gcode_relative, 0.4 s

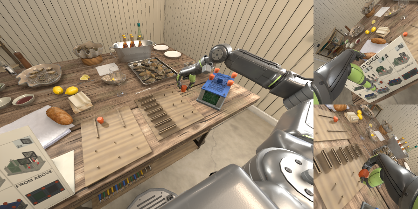R 479 -374 184, 2 0 -100, 83 55 2, 23, tips 15 27 124, 24 65 125, 7 66 125, -10 43 56, -22 42 51. L 353 412 324, 1 -1 -100, -100 0 -1, 96, tips 15 12 123, 21 -106 124, 4 -106 125, -13 -107 122, -28 -104 102. Base. Camera 94 -34 545, 64 -30 -71, -42 -91 0

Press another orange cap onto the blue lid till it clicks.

T1 G91 G1 X9.5 Y-92.8 Z-0.1 A0.0 B0.0 C0.0 S8.5
T2 G91 G1 X-0.1 Y-0.3 Z0.2
